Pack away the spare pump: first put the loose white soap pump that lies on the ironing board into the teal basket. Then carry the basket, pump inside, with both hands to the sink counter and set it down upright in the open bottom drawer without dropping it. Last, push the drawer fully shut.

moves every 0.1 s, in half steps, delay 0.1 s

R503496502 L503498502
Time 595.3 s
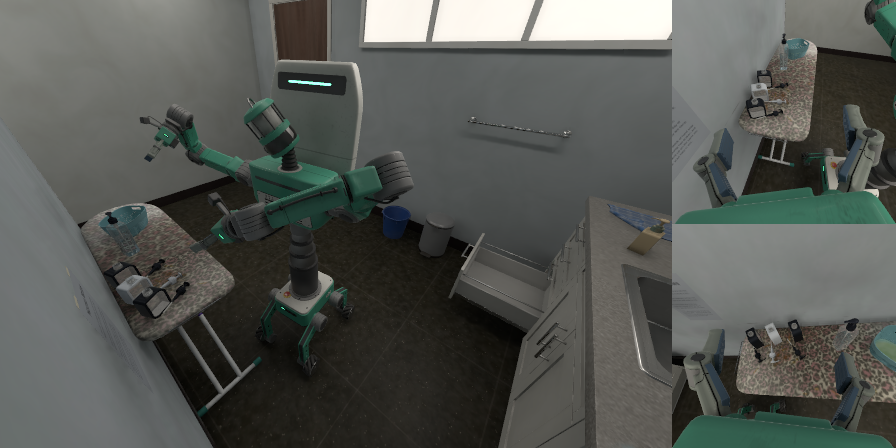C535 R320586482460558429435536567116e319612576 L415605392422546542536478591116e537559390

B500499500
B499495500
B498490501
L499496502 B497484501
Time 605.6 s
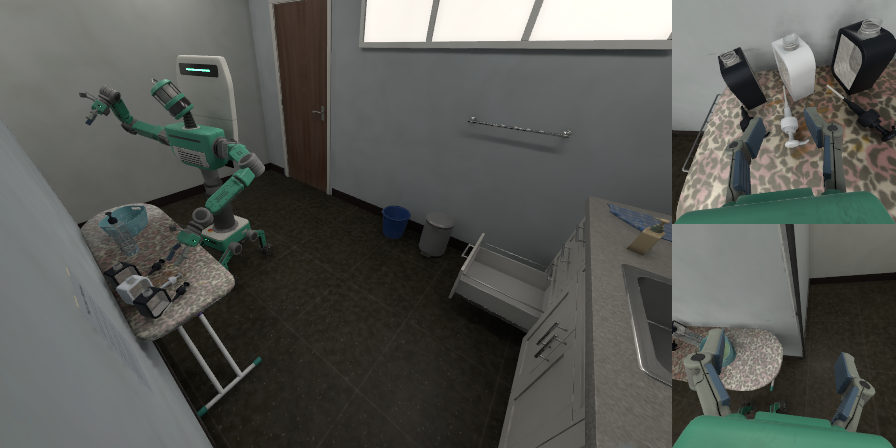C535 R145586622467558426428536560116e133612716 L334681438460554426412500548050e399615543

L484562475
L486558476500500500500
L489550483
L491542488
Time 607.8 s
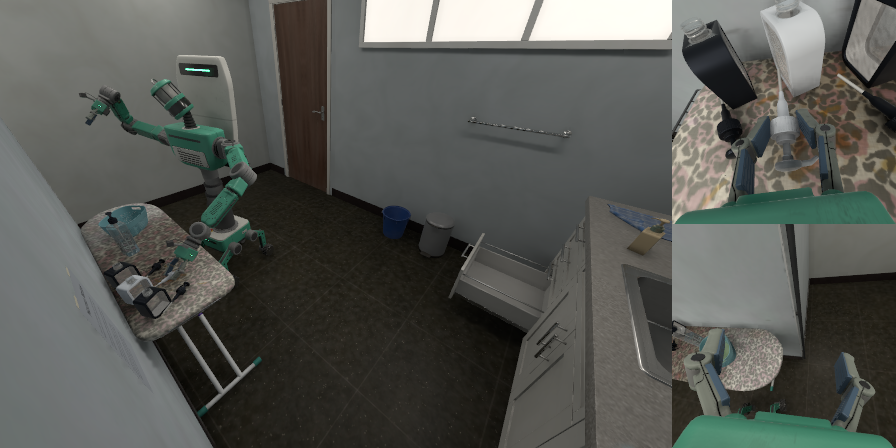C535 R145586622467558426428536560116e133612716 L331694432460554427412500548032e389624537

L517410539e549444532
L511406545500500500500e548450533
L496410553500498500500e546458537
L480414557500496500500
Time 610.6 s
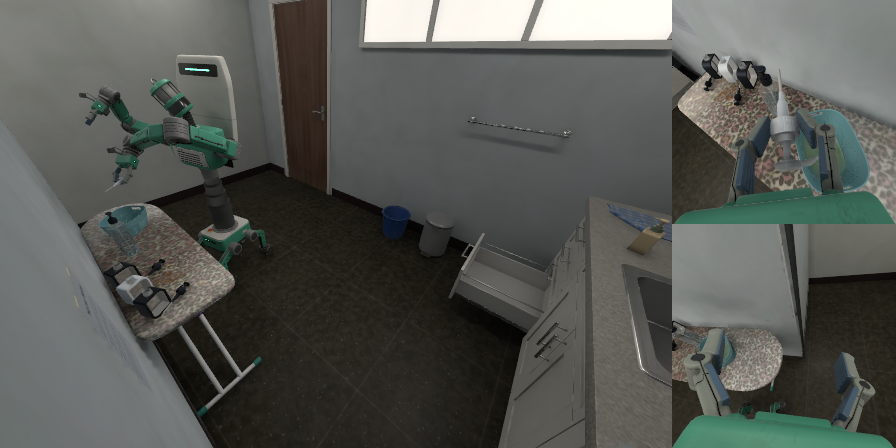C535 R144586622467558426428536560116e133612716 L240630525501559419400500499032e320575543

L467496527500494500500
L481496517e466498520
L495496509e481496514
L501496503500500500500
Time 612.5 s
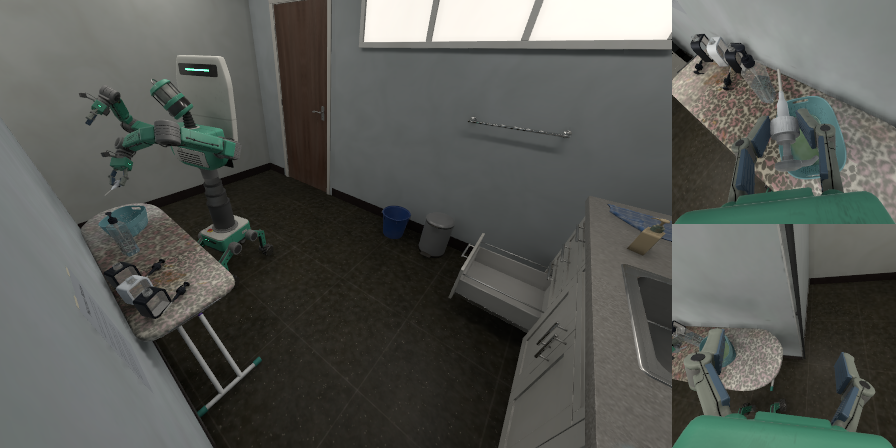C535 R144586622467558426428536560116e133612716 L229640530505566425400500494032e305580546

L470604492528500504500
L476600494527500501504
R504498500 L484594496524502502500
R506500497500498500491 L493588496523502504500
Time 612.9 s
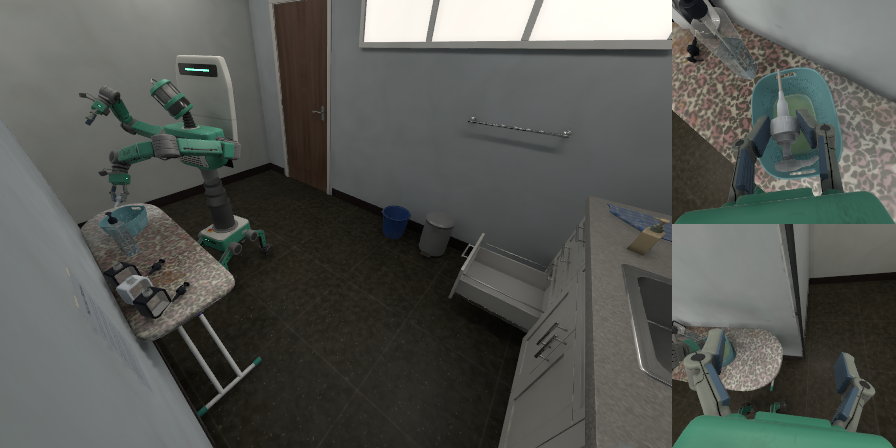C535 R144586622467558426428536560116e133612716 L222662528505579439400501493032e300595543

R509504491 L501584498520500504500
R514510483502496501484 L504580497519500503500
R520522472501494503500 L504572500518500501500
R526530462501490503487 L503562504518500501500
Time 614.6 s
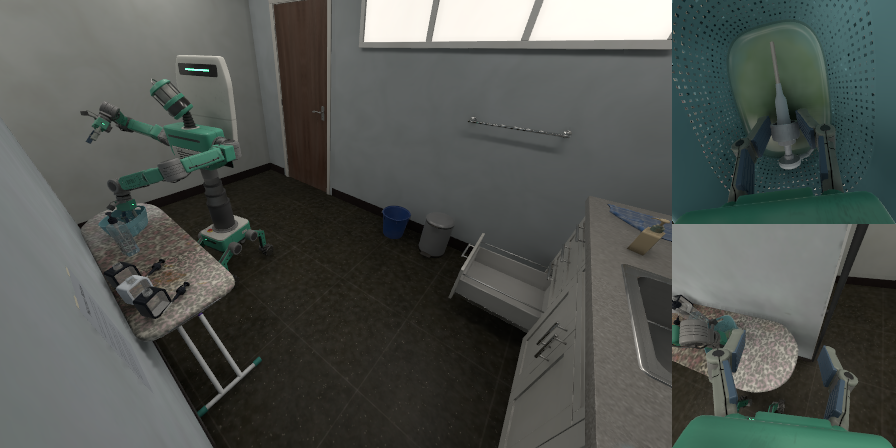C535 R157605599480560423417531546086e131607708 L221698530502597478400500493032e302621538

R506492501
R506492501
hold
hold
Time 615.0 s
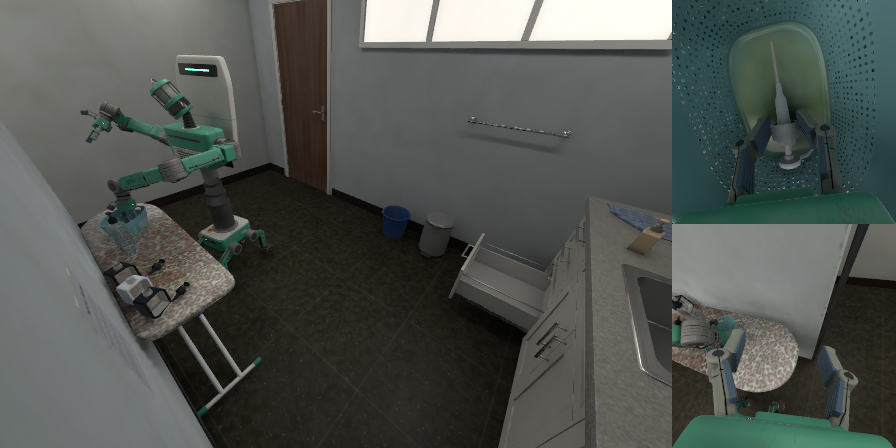C535 R158605600480560423417531546086e131606708 L221698530502597478400500493032e302621538

R508504493500498500496 L503494502500500500517
R516514479502496501489 L503492502
R528532458502490501500 L502492501
R537548442503486504481
R542556432503484504500
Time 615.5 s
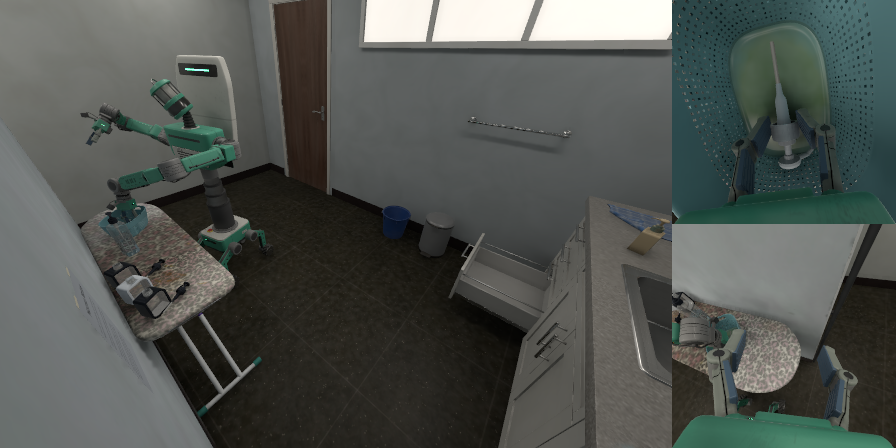C535 R160608595482561422415531543079e130604705 L221698530502597478400500493035e302620538

R545560427503482504493 L502496501
R546562425503480504500 L503488499499500502500
R546562425503480504493 L503476499497500501500
R548560426503482504500 L503454499493500501500
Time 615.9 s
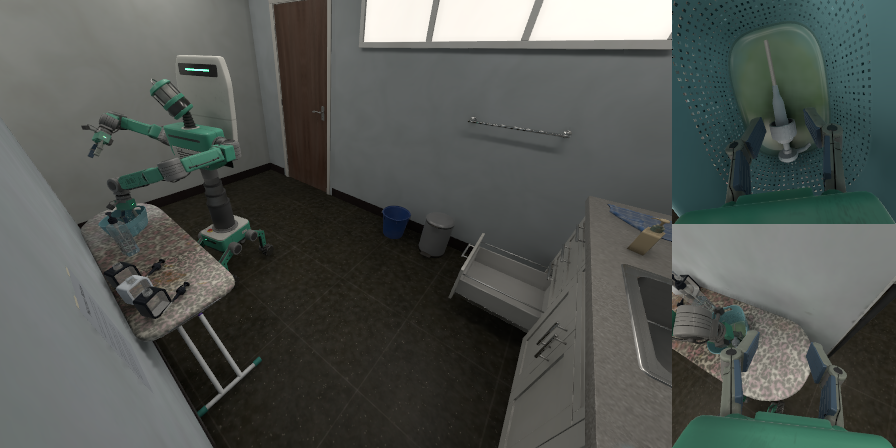C535 R169622580490562422410527533059e129598692 L221697530502597477400500493049e302620538

R548560426503482504497e498494412 L503434499491500500500
R547562428503482504500 L506418497488500500500
R545562427501482503500 L511414497484500500500
R546560425501482503500 L522422498478500502500
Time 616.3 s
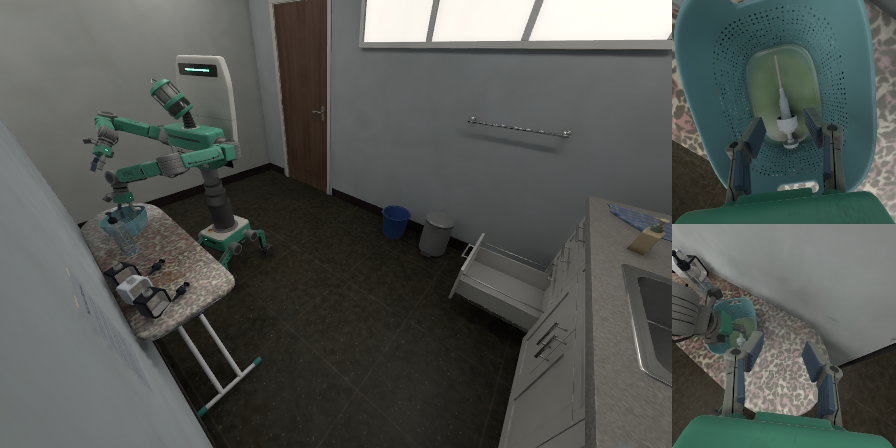C535 R178635564499564423405524522049e129595673 L221685529501596471400499493049e303612538

R545560427503482502500 L532436500476498505500e524458495
R545560427503482504500 L546454503470496509500
R546560425503482504500 L556468506466496511500
R544560429503482504500 L562478507465496513500
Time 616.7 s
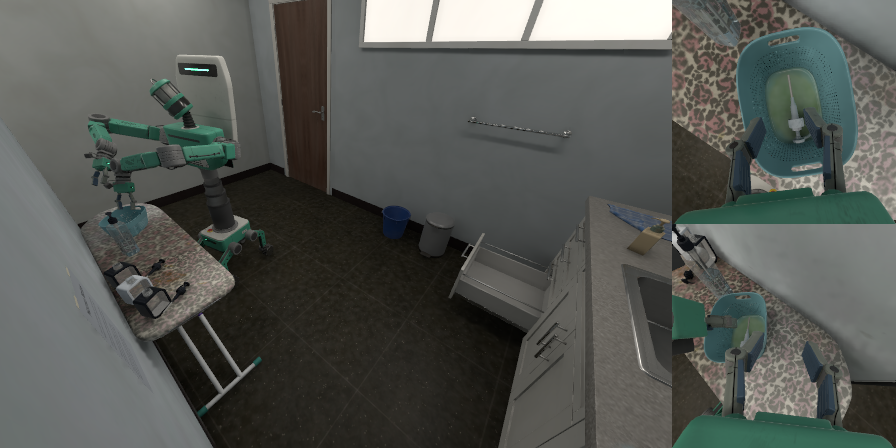C535 R187649548507566425403522510049e133596654 L227671529498589455400494493049e309601536

R541554434501482503500 L562478507466496511500
R534546443501486503500 L555480508469498510500
R528538454501488503500 L544482506473498508500
R521526466501492503500 L532488504482498504500
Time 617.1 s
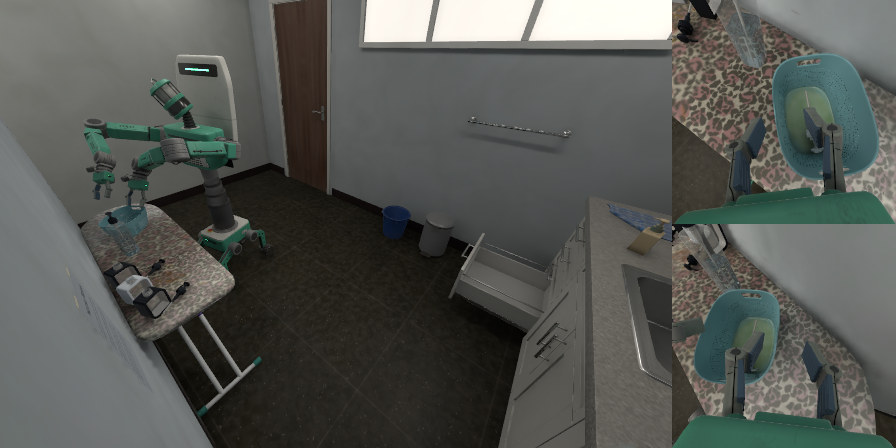C535 R196661534515568428402520498049e139599638 L240667530492575434402484493049e316594535

R515518476500494500500 L520492502489498503500
R510508487 L511494501
R505502496
hold
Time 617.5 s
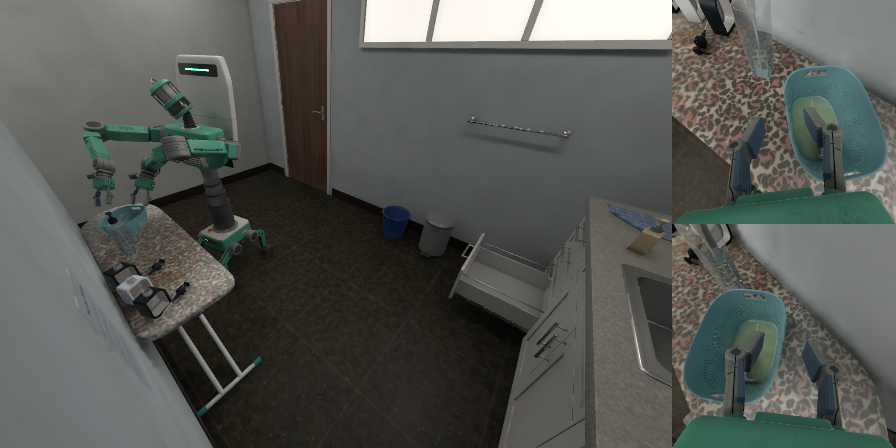C535 R199666528518568429402519494049e142601632 L244666531491568427402480494049e317592536

hold
hold
R505504496502500501500 L500506496503500499500
R508514490506498501500 L499514490504500500500
R510530483511498501500 L497530480509502500500
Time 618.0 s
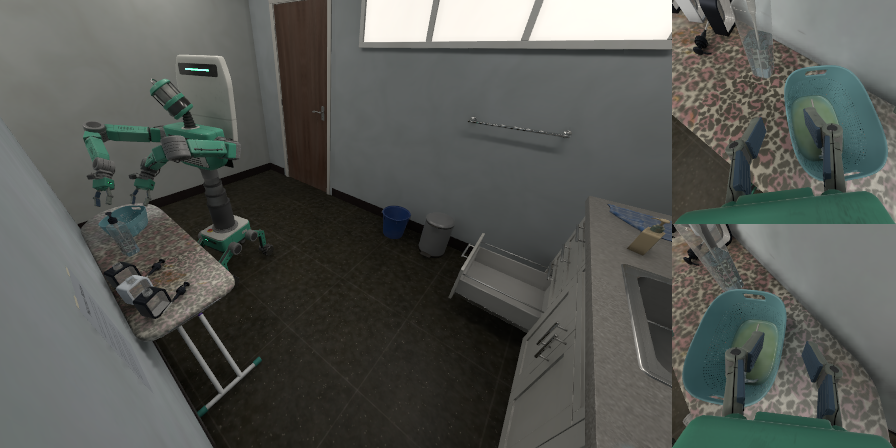C535 R199666528518568429402519494049e142601631 L244666531491569428402481494049e317593535

R511542476511498501500 L496542475512502502500
R515552476511498501500e525528459 L493550476512502502500
R515550481509498500500e522530464 L493552480509502500500
R513546489 L493548487504502500500
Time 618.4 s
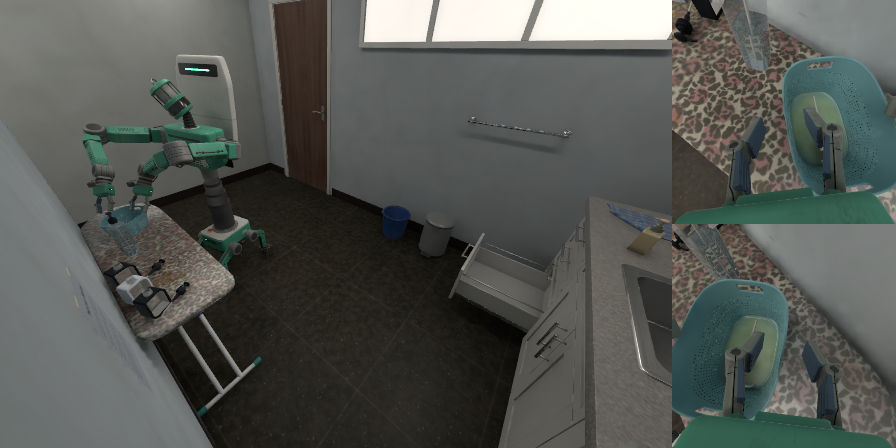C535 R201675523519574435402519494049e147604624 L243675526490574433402481493049e319598533

R510538494 L493538492
R507526499 L495526497
R504514500500500500460 L498516499500500500460
R503508502499500502460 L501508503500500500460
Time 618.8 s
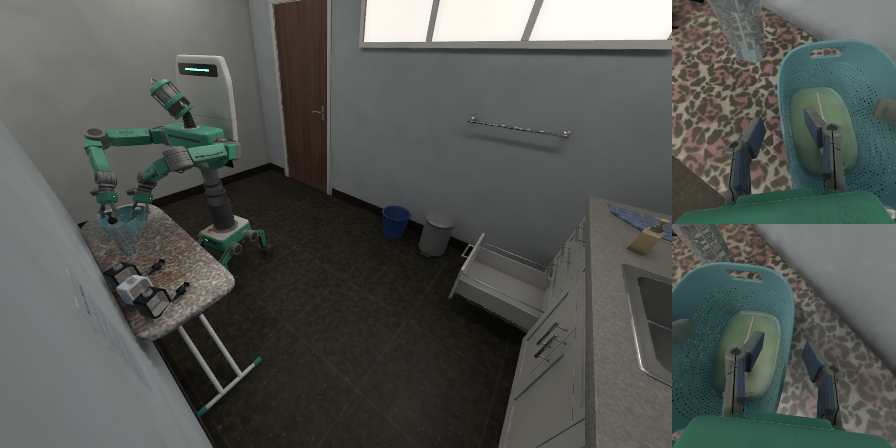C535 R203684521519575437402520493049e149609620 L241684523490575435402481493049e317604533

R503506502499500502460 L502504501500500500460
hold
R502498501500500500466 L502498501499500502468
hold
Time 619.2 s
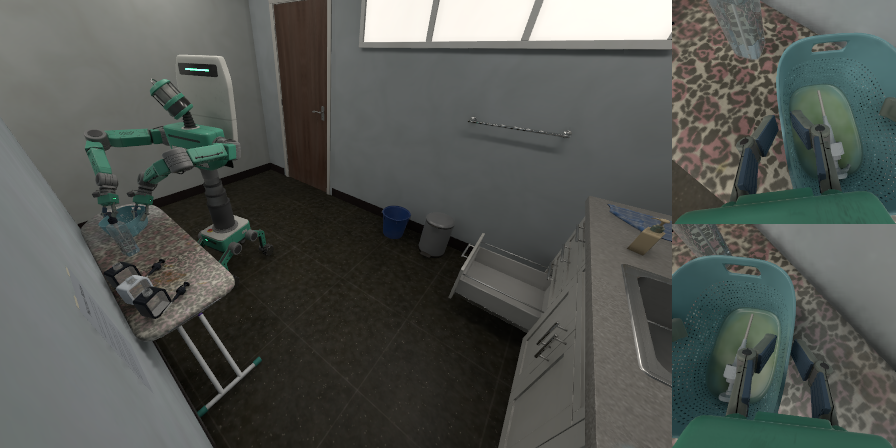C535 R203686521519575437402519493009e149610619 L241686523490575435402481493008e317605533

hold
hold
hold
hold
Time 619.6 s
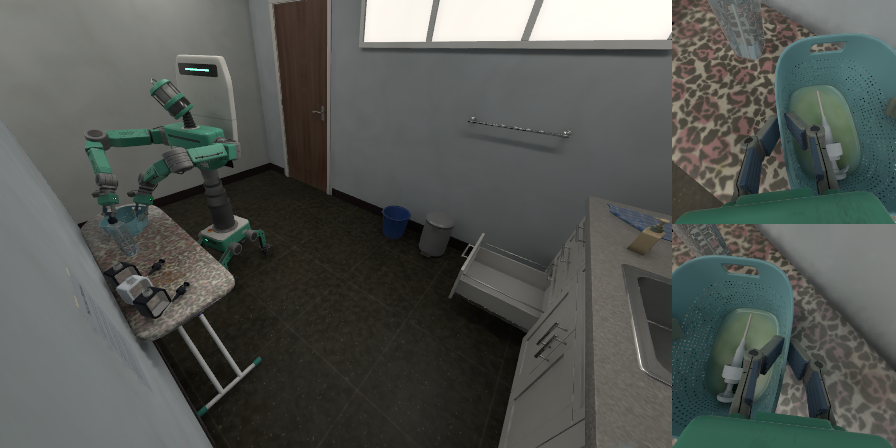C535 R203686521519575437402519493003e149610619 L241686523490575435402481493004e317605532

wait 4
L499496502
hold
hold
hold
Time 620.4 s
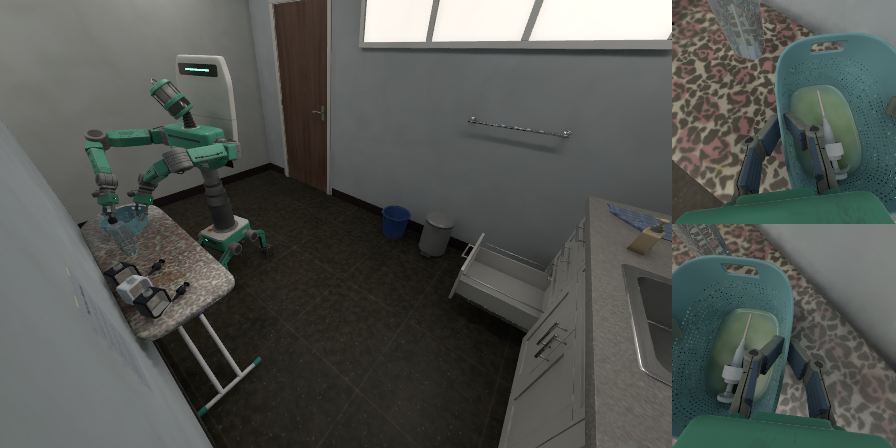C535 R203686521519575437402519493003e149610619 L241686523490575435402481494004e316605533

R503490502 L500492500
R505484503 L500484500
R506470501 L500470500
R505458503 L501458503502502501500
R509448509500504500500 L503448504502504501500
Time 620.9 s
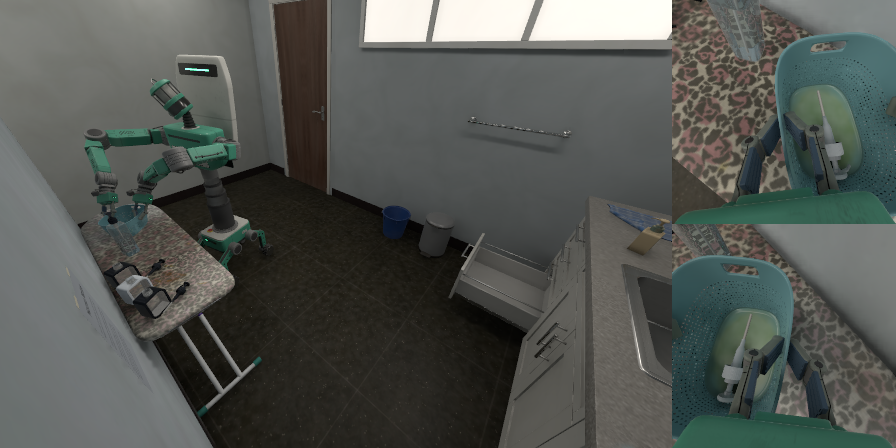C535 R203683521518575437402519494003e149608620 L241684523490575435402481494004e317604533

R511448517500510500500 L506448506500510500500
R515454531500516500500 L511452509499516502500
R520462543501524498500 L514462512501524503500
R524470555501530498500 L516470516501530503500
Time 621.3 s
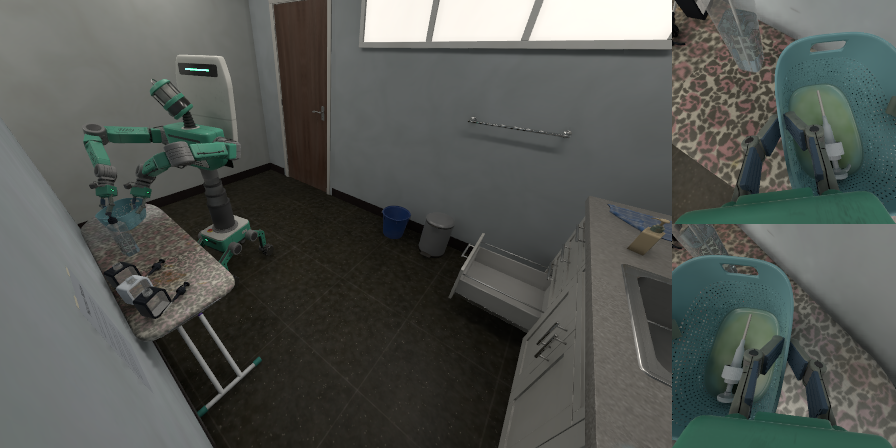C535 R204674524514575436402518500003e149602622 L242674524486575436402481500004e322597533

R528474561500534500500 L516474516499534502500
R530478565500536500500 L515478518499536502500
R531478563500534500500 L515480518499536502500
R529480555500530500500 L512482516501532503500
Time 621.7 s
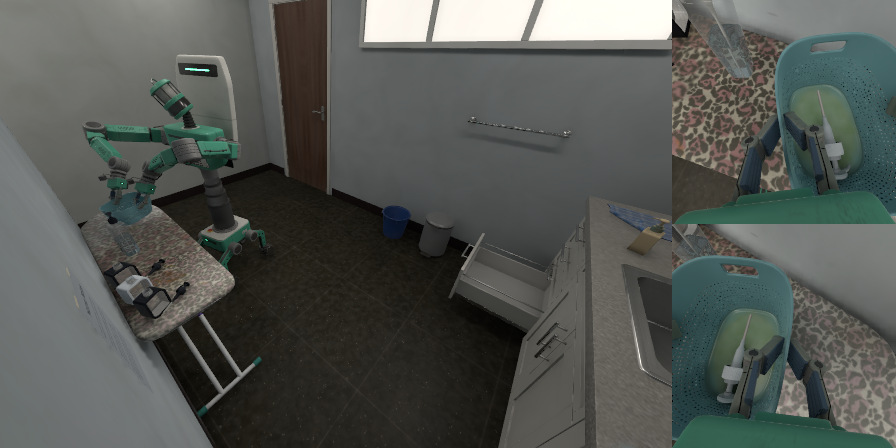C535 R208669537498575434405519524003e148599624 L245669527471575441405482523004e333593531

R525484546500524500500 L508484514501524503500
R517488530501516498500 L506488510500516500500
R513492518501510498500 L503490506500510500500
L500494504
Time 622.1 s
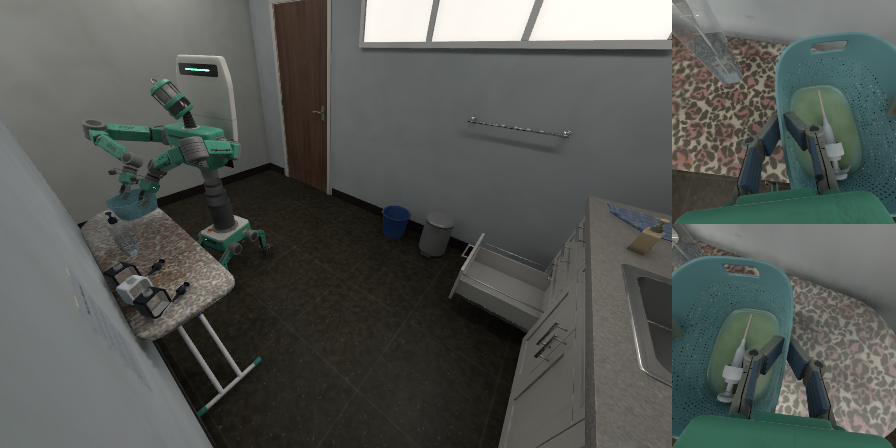C535 R212666546487575435410519540003e151597621 L247666530460575448411481541004e341591531

hold
hold
R503496504500500500500
B499504501
R503498502 B498508501
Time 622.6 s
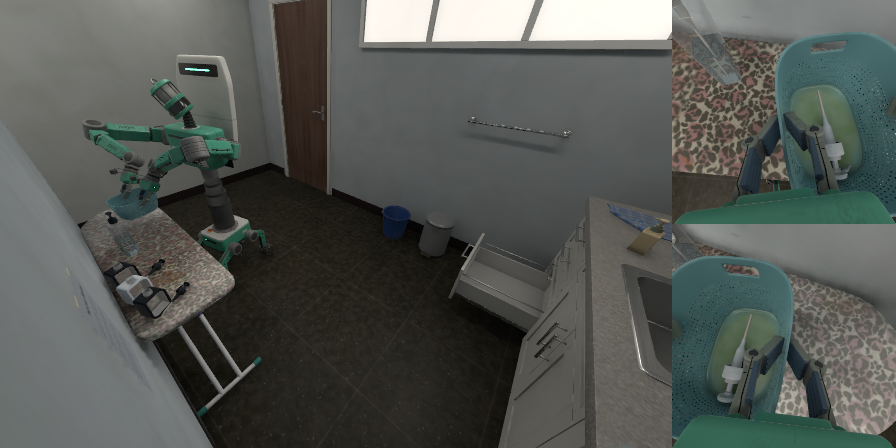C535 R213666547485575435411519542003e152596621 L247666530460576448411481542004e342591531

B496513502
L507496499501500503500 B495517503
B494522503
B493526504
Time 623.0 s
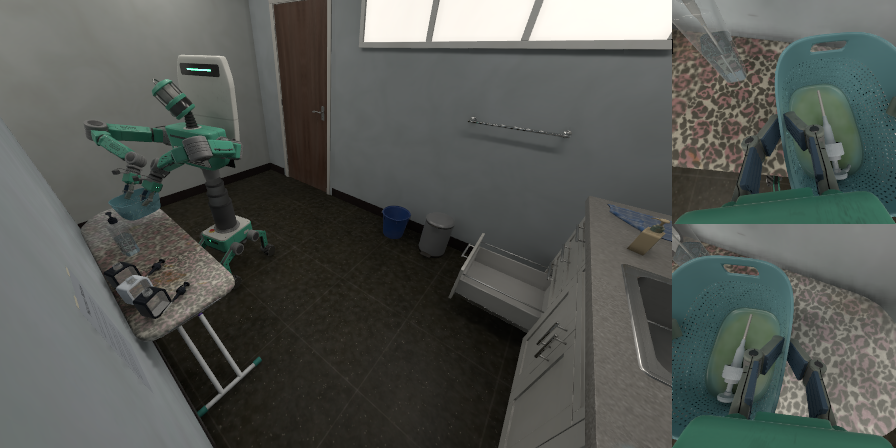C535 R218666546486575435411519542003e157596619 L252666530460576448411482542004e348591531

B492530505
B491534505
B490537506
B488541507
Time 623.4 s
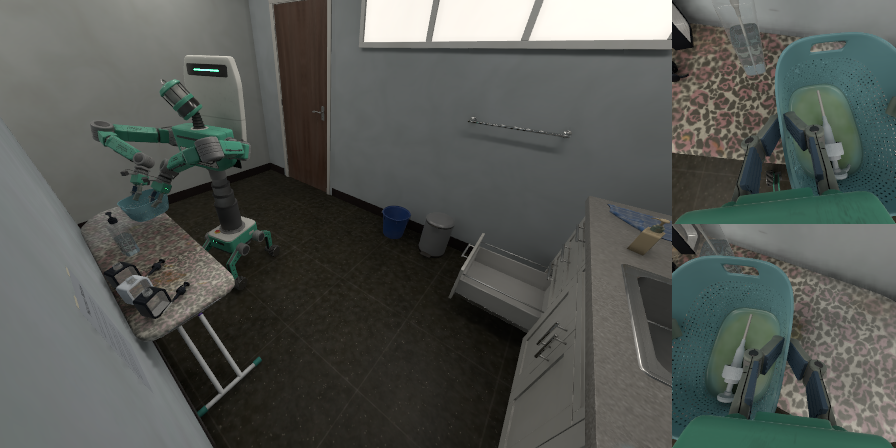C535 R232666542487575435411519540003e170596615 L267666527460575448411481541004e362591529

B487545507
B487549507
B486552508
B485554509
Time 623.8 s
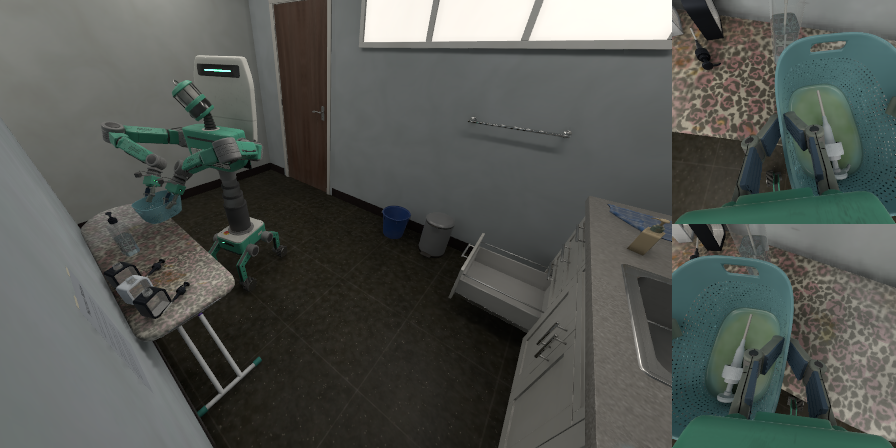C535 R253666538488575435410519539003e190596609 L288666523461575447410481539004e384591527

B484557510
L501496503 B483560510
B482563510
B481566510
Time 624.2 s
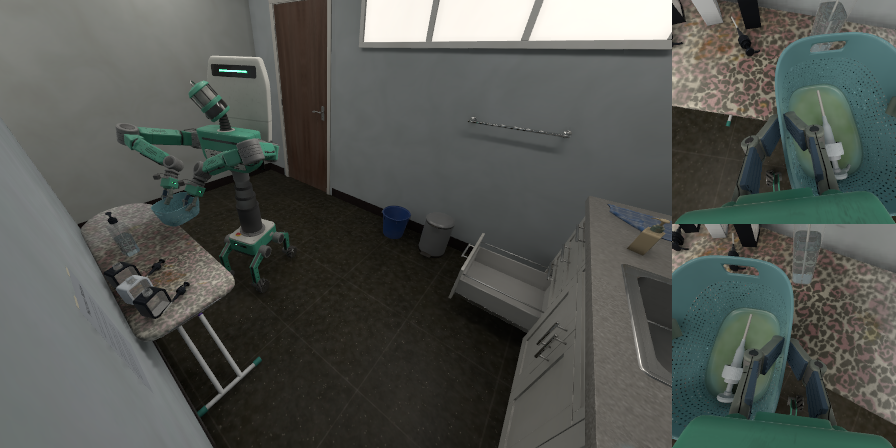C535 R281666533490575435409519536003e216596602 L316666519463575446409481537004e412591526

B481567511
B481569511
B480570511
B479572512
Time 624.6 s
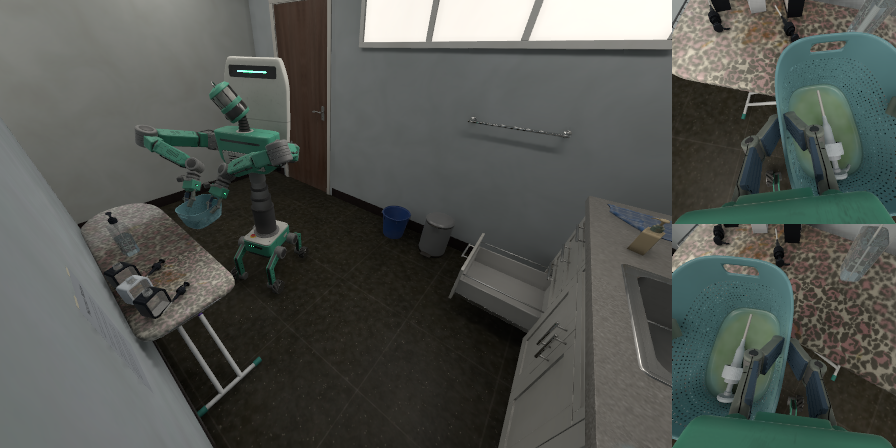C535 R314666528492575434408519533003e246596595 L350666515464575445408481534004e445591525

B479573512
B480574512
B479574512
B479575512
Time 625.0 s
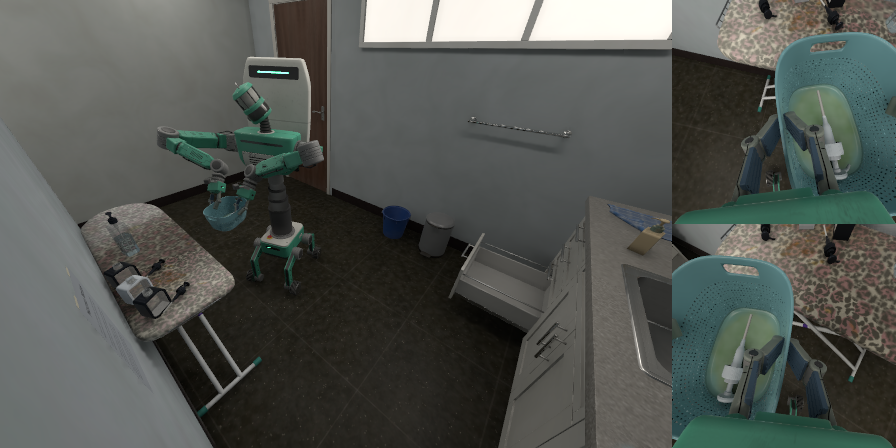C535 R350666524494575434406519530003e280596589 L386666512466575444407481531004e480591525

B479574512
B479575512
B479574512
B479574512
